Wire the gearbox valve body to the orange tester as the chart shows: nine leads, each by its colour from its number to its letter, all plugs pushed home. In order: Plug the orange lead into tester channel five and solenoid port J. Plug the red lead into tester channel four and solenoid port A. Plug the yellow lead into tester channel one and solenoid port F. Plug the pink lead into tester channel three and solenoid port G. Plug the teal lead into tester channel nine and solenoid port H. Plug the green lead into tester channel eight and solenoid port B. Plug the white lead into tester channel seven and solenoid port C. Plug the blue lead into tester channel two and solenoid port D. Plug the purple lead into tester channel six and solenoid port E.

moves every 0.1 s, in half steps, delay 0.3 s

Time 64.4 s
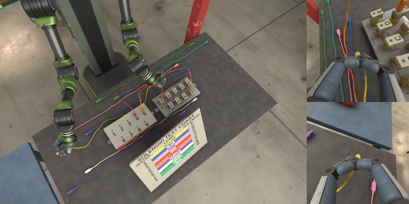C567 R386767286444571458422471555000t500486646i512479598m488506642e383757397 L523772395557575534524524406000t500515646i512522598m488494642e469763471

R604420548528494458500 L520410440470504540500
R606424550528492458500 L524414438470504540500
R608432550528492458500 L528422436468504540500
R608438552528492458500 L530430436468504538500
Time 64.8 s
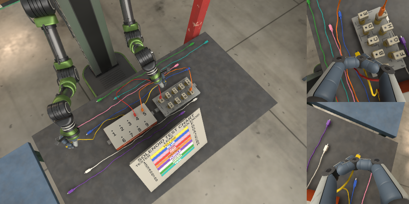C567 R401754293463587467415482549000t500486646i512479598m488506642e386751390 L523759385541589519519512403000t500515646i512522598m488494642e475757461

R610450552528492458500 L532440436468504538500
R608462550528492458500 L534452438470506538500
R606480548530492458500 L534474440470506538500
R600500546530494458500 L534498446470508538500
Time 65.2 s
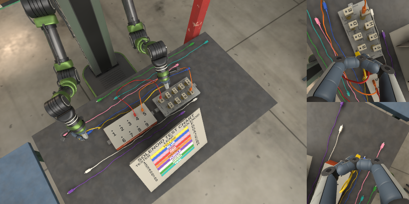C567 R419744301485597480410495543000t500486646i512479598m488506642e390745384 L527747374521598503515500401000t500515646i512522598m488494642e484748453

R590528542530494458500 L530526454470508538500
R576554536530494458500 L526550464470510538500
R556582528530494458500 L522574474470512536500
R540602520530494460500 L516592484470512536500
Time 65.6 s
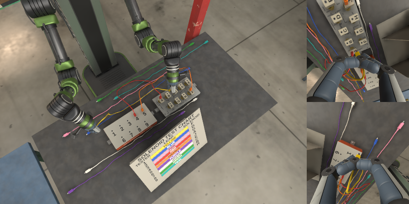C567 R436741308508600495409509540000t500486646i512479598m488506642e393742381 L532743364500599487513487402000t500515646i512522598m488494642e494741450

R522612512528494462500 L510598494474510532500
R510606506524496466500 L506590500476508528500
R502584504518498474500 L504572502482506522500
R500560504512500482500 L502550504486504516500
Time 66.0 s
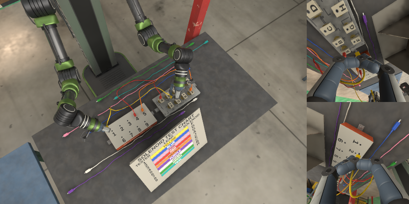C567 R446754313529595512411522539000t500486646i512479598m488506642e391746385 L535755359479594473511474404000t500515646i512522598m488494642e499743455

R498532502 L500528504
hold
R500504502500500498500
hold
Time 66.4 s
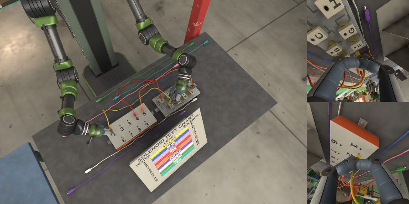C567 R447767314541588522414530541000t500486646i512479598m488506642e387750388 L535766359467588465511466406000t500515646i512522598m488494642e500747460

hold
hold
R498502504496500496500 L500502500504500502500
R498504504492500494500 L500506500508500504500
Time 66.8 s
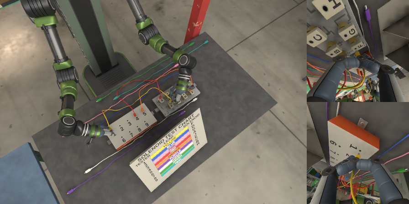C567 R447768314542588523414531541000t500486646i512479598m488506642e386750388 L535767359467587464511466407000t500515646i512522598m488494642e500747461

R496510504 L500510500508500506500
R498512502 L500512500
R498514502 L500512502
R500514504 L498514502
R500514504 L498514502
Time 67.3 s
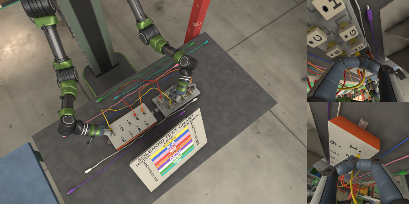C567 R447769314544587520415534540000t500486646i512479598m488506642e385751390 L535768359465588467512469406000t500515646i512522598m488494642e500746460

R500512504 L498514502
L498512502
hold
hold
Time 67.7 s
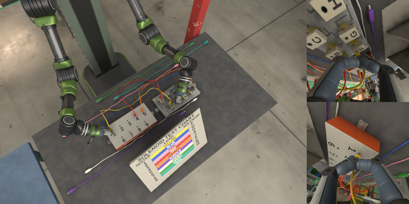C567 R447772314545587520415535540000t500486646i512479598m488506642e385752391 L535770359464587467512469406000t500515646i512522598m488494642e501746460

hold
Lt500490498m500511495
Lt500482494m500515492
hold
Lm500515491
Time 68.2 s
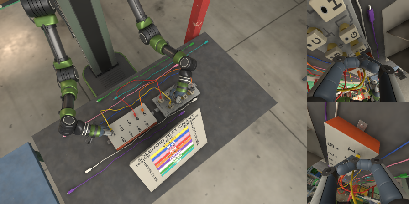C567 R447772314545587519415535540000t500486646i512479598m488506642e385752391 L535770359464587467512469406000t500515646i512522598m488494642e501746460

hold
Lt500485494m500517490
hold
hold
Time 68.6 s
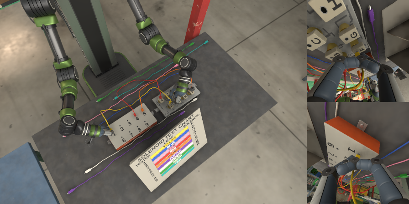C567 R447772314545587519415535540000t500486646i512479598m488506642e385752391 L535770359464587467512469406000t500513646i512522598m488493642e501746460

hold
Rt500518494m500485492
Rt500519493
hold
Rt500516493m500483490
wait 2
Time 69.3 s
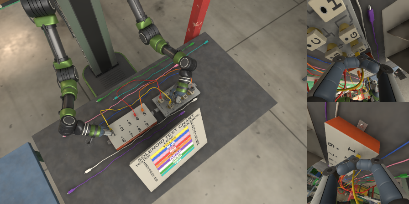C567 R447772314545587519415535540000t500488646i512479598m488508642e385752391 L535770359464587467512469406000t500513646i512522598m488492642e501746460

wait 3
R502508502498500502500 L496510500504500494500
R504512502498500504500 L496514496508500488500
R504518502 L494518496
R504522502 L496522496
L496522498
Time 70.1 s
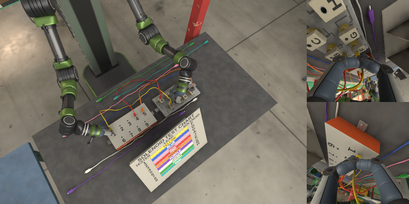C567 R447772314545587519415535540000t500488646i512479598m488508642e385752391 L535770359465588467512469406000t500513646i512522598m488493642e500746460

hold
R502510504 L496514500
R502506504 L496510500
hold
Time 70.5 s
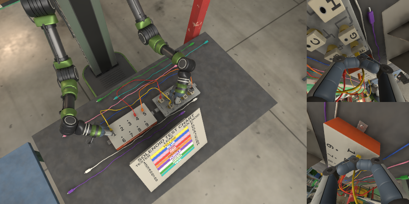C567 R447773314544588518415534539000t500488646i512479598m488508642e385752391 L535771358469590469511471405000t500513646i512522598m488492641e500746459

L496508500
hold
hold
Lt500512499m500491500
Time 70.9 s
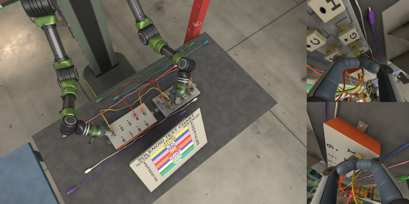C567 R447773314544588518415534539000t500488646i512479598m488509642e386752391 L535771358469590469511471405000t500512646i512522598m488492641e500746459

Lt500509498m500493499
Lt500508497m500493498
R500504504 Lt500506500m500489502
L500498502t500501501m500495504
Lt500498502m500501503
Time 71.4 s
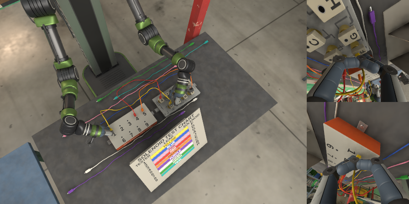C567 R447773314544588519415534539000t500488646i512479598m488509642e385752391 L535773358469590470510472405000t500520645i512522598m488487641e499746459

Lm500503503
Lm500501503
hold
Lt500499500
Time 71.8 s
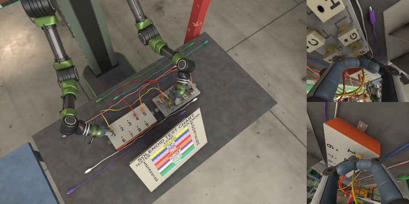C567 R447773314544588519415534539000t500488646i512479598m488509642e385752391 L535773358469590470510472405002t500521645i512522598m488482644e499746459

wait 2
Rt500488499m500509500
Rt500491498m500507499
Rt500492497m500507498
R500500502t500494500m500511502
R500498502t500499502m500505504
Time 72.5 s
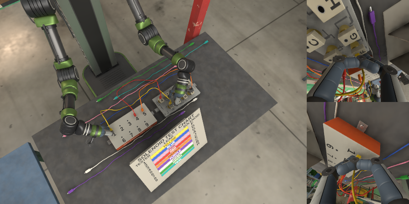C567 R447774314544588519415534539000t500485645i512479598m488510641e385752391 L535773358469590470511472405000t500519646i512522598m488482646e499746459

Rt500501502m500500503
Rt500503501m500497502
Rm500499502
hold
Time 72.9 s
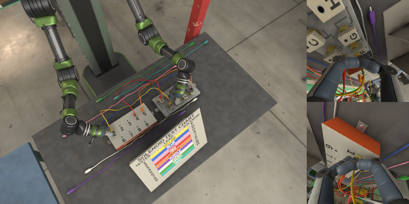C567 R447774314543588519415534539004t500478645i512479598m488520644e385753391 L535773358469590470511472405000t500519646i512522598m488482646e499746459

Rm500500502
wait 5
R498500502
hold
Rm500501500
hold
R500500502m500502500
Rm500503501
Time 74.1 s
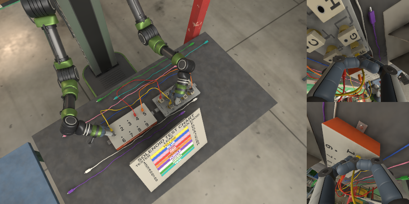C567 R447774314543588519415534539000t500481645i512479598m488517646e385753391 L535773358469590470511472405000t500519646i512522598m488482646e499746459

hold
R500494498m500504502 L502496502
R498488494 L508492502
R494470488m500505502 L514474502
R488444484m500502501 L518452506
R486416488m500498499 L516422508
R486394496 L508394512
R488386504 L502380512
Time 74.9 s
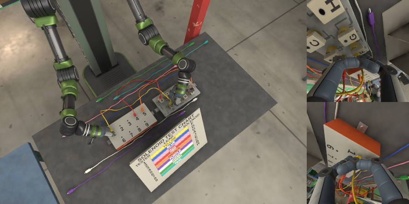C567 R447773313543588519415534539002t500481645i512479598m488521648e386752390 L536772358469590470511472405000t500519646i512522598m488482646e500745459

R490390508m500498499 L496384512
R492408510 L496402510
R494432508 L496428508
R496456506 L498454506
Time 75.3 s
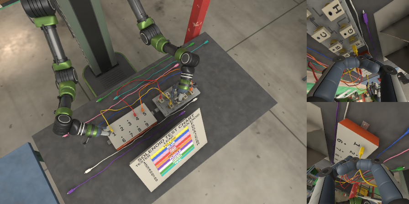C567 R445759311544588518415534539001t500481645i512479598m488519647e386748386 L538758359469590470511472405000t500519646i512522598m488482646e503742457

hold
hold
hold
hold
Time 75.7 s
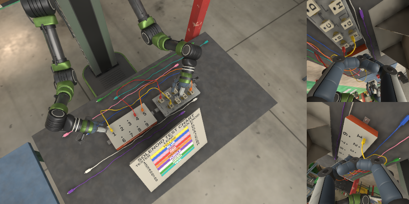C567 R444746312543588518415534539001t500481645i512479598m488518646e386745383 L537744360469590470511472405000t500519646i512522598m488482646e505739454

hold
R496496504496500502500 L500496508502500496500
R490494504494502506500 L500494514504500494500
R476492506490502514500 L498492530510500486500
R464490508486504520500 L498492544514498480500
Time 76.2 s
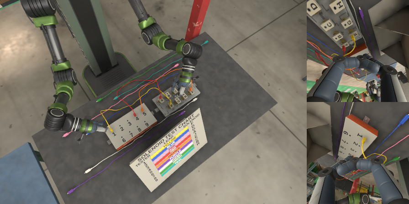C567 R444745312543588519415534539001t500481645i512479598m488518646e386745382 L537743360469590470511472405000t500519646i512522598m488482646e505738454

R448492510482504528500 L498492562520496472500
R438494512478506534500 L498496574524496468500
R432500514474506538500 L498500582526496464500
R432506514474508540500 L498508584528494464500
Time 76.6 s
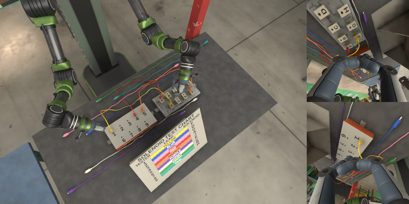C567 R440745313537592513413530539001t500481645i512479598m488518646e386745383 L537743365476594475509476403000t500519646i512522598m488482646e504739454

R430512514474508540500 L498514584528494462500
R430516512474508540500 L498518584528494462500
R430520512474508540500 L498522584528494462500
R432524512474508542500 L498524584528494462500
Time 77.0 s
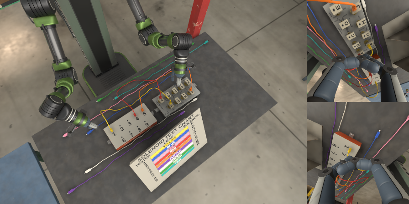C567 R429745314518598499410517539001t500481645i512479598m488518646e386748386 L538743377495599487508488401000t500519646i512522598m488482646e500743456

R434528514474508542500 L498528584528494464500
R434532514474508542500 L498532582530494462500
R436536514474508542500 L498536580530494462500
R438538512476508542500 L498540578530494462500
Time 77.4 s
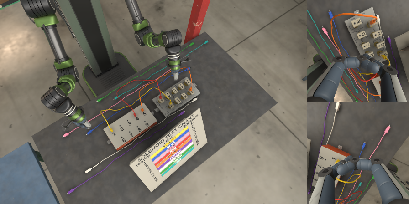C567 R418749315497599484409503541001t500481645i512479598m488518646e386752391 L538747390516599502511501401000t500519646i512522598m488482646e494749460

R440542512476506542500 L498544576528494462500
R442546510476506540500 L498548574528494464500
R446552512474506540500 L498552570530494464500
R450554510474506542500 L498556568530496462500
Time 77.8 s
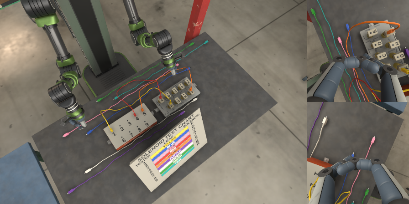C567 R407754316474592472412489546001t500481645i512479598m488518646e386758400 L538753403535592518515514402000t500519646i512522598m488482646e486756465

R454558510474506542500 L498562564530496462500
R458562510476506542500 L498566560530496462500
R464568510476506542500 L498572552528496462500
R470570508476504542500 L498576542528496464500
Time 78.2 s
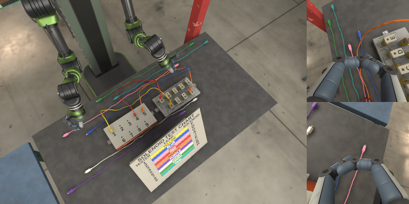C567 R398763317454580461417477551001t500481645i512479598m488518646e384764412 L538761414551579533522525406000t500519646i512522598m488482646e477763474

R478568506476502538500 L498574532526498466500
R486562506478502534500 L498568524522498470500
R492548506484500526500 L498552516518500476500
R496534504488500518500 L498538510512500484500
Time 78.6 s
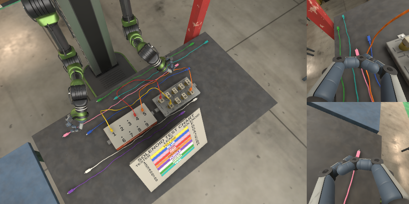C567 R392773318436562454425466557001t500481645i512479598m488518646e381768424 L538772423565561546530534411000t500519646i512522598m488482646e470768485

L500522506
R498508502
L500502502500500498500
hold
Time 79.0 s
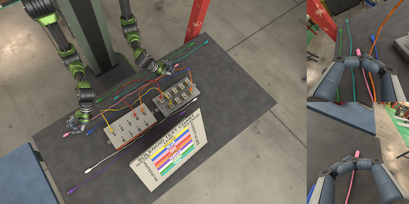C567 R390780319428548449431461561001t500481645i512479598m488518646e379770431 L538780425571548551535539415000t500519646i512522598m488482646e467769490

hold
hold
R496502500 L504502506
R490508496 L508508508
R480516490 L516516516
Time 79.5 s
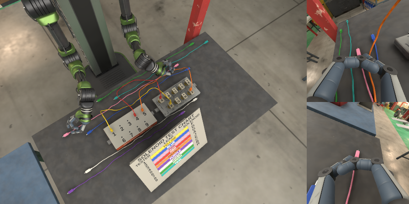C567 R390781319428547449431461561001t500481645i512479598m488518646e378770432 L538781425572547552536539415000t500519646i512522598m488482646e466769491

R472522486 L524522520
R466526482 L530528524
R464526482 L530530524
R470520484 L526526520
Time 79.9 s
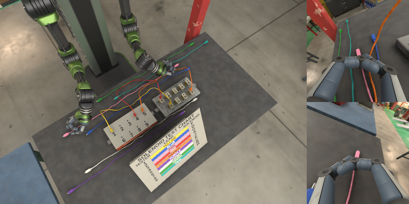C567 R388783317428547449431461561001t500481645i512479598m488518646e378770432 L540782426572547552536539415000t500519646i512522598m488482646e466770492

R478512488 L520518516
L512510510
hold
hold
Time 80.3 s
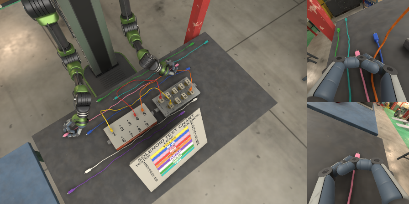C567 R383787314428547449431461561001t500481645i512479598m488518646e377770431 L544787430572547552536539415000t500519646i512522598m488482646e466770494

R498498502
Lt500501500
hold
Lm500515494
Lm500516494
Lt500489500m500516493
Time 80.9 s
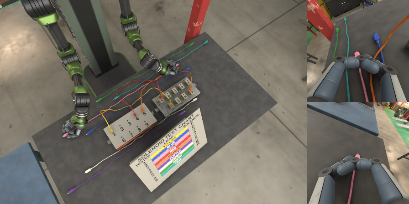C567 R382787314428547449431461561001t500481645i512479598m488518646e377770431 L545788430572547552536539415000t500519645i512522598m488482646e466770495

Lt500484497m500515492
Lt500485496m500514491
Lm500515491
hold
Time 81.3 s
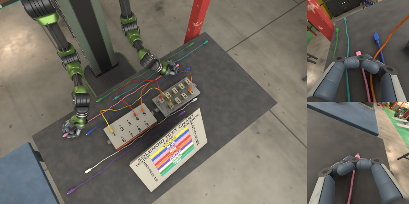C567 R382787314428547449431461561001t500481645i512479598m488518646e377770431 L545788430572547552536539415000t500518646i512522598m488495642e466770495

hold
Lt500489496
hold
hold
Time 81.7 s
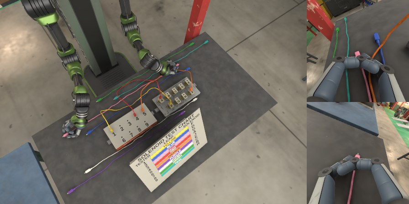C567 R382787314428547449431461561001t500481645i512479598m488518646e377770431 L546788431572547552536539415000t500514646i512522598m488494642e466770495

R500502500
R500504500502500498500
R500504500
hold
Rt500500501
Rt500499501
hold
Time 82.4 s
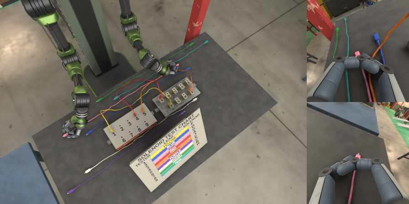C567 R382787313428547449431461561000t500481645i512479598m488518646e377770431 L546788431572547552536539415000t500514646i512522598m488494642e466770495

Rt500498501
Rm500486495
Rt500499500m500484494
Rt500511499m500484493
Rt500518495m500485492
Rm500485492
Rt500514495m500485492
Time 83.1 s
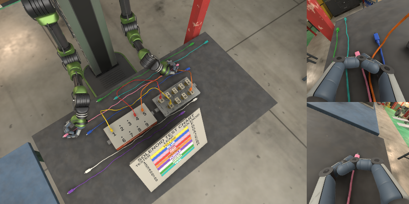C567 R382787313428548449431461561000t500482646i512479598m488506642e377770431 L546788431572547552536539415000t500514646i512522598m488494642e466770495

Rt500512495m500484491
hold
hold
hold
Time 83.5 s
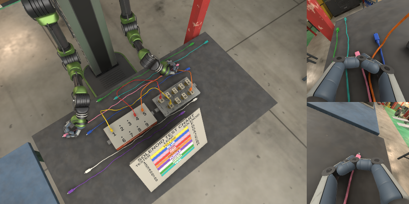C567 R382788314428548449431461561000t500487646i512479598m488507642e377770431 L546788431572547552536539415000t500514646i512522598m488494642e466770495

R502490502500500498500 L500490500496500502500
R508476502504498494500 L500478496494500506500
R520452504508498486500 L500454488488500514500
R534428506512498478500 L500434480484500520500
R552408510518498472500 L500414466478502528500
R568398512522498466500 L500402454474504532500
R582394514526498462500 L502396442472504536500
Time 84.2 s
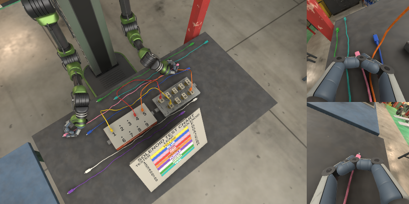C567 R383785314430551450430462560000t500487646i512479598m488507642e377770430 L546785430570550550535538414000t500514646i512522598m488494642e467770494

R592396516526496460500 L502396432470504536500
R600402518528494460500 L502400426470506538500
R606408520528494460500 L502404422470506538500
R610414520528494460500 L502410418470506538500
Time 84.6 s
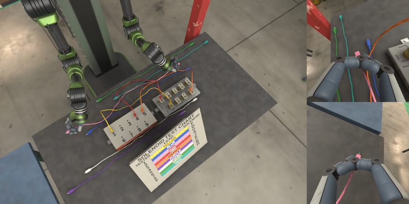C567 R393771315440567455423469555000t500487646i512479598m488507642e382767421 L545772423562567542528531409000t500514646i512522598m488494642e472767485

R614418522528494460500 L502414416470506538500
R616424522528494458500 L502420412470506538500
R618430522528494458500 L502424410470508538500
R620436522528494458500 L500432408470508538500
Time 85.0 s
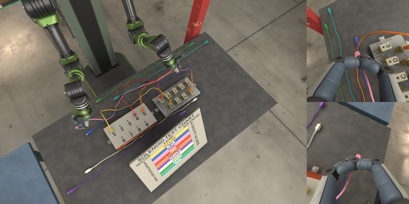C567 R410757318458584464415478549000t500487646i512479598m488507642e389761407 L546757410547584528520521404000t500514646i512522598m488494642e482760471

R620442522528494460500 L500438406470508538500
R622452522528494460500 L500452406468508538500
R622464522528494460500 L502464406468506538500
R618484522528494458500 L502486412470506540500
